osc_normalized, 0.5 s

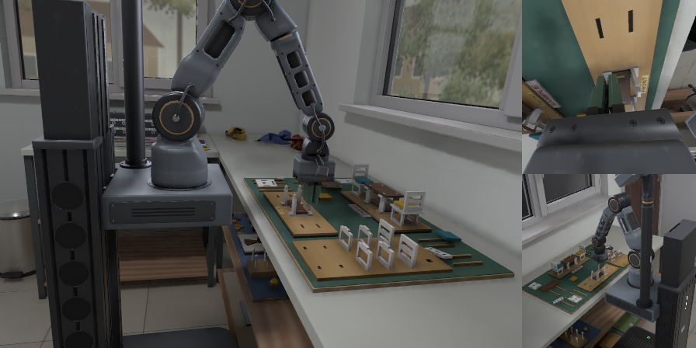R 394 -51 74, 0 0 -100, -100 0 0, 5. Base. Camera 49 -905 372, 23 94 -26, 97 -22 6

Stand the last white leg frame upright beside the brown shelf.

[-0.001, 0.000, -0.079, 0.000, 0.000, 0.000, 1.00, 0.000, 0.000, 0.000]
